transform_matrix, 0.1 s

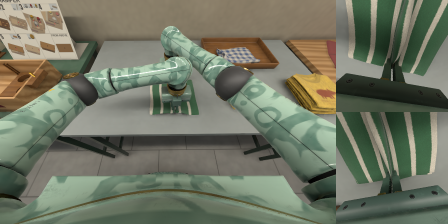R 626 -20 826, 0 -2 -100, -6 100 -2, 4. L 449 -32 827, -1 0 -100, 6 -100 0, 7. Base. Head 0 60. Camera 170 0 1271, 50 0 -87, 0 -100 0
right matrix: -0.998 -0.061 -0.001 0.626 -0.061 0.998 -0.015 -0.020 0.002 -0.015 -1.000 0.826; gripper: 0.004
left matrix: 0.998 0.062 -0.006 0.449 0.062 -0.998 -0.003 -0.032 -0.006 0.003 -1.000 0.827; gripper: 0.007
base: 0.000 0.000 0.000
head: -0.001 1.050

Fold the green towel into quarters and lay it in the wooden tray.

right matrix: -0.998 -0.062 0.000 0.625 -0.062 0.998 -0.014 -0.019 0.001 -0.014 -1.000 0.859; gripper: 0.001
left matrix: 0.998 0.061 -0.008 0.446 0.061 -0.998 -0.003 -0.032 -0.009 0.003 -1.000 0.858; gripper: 0.002
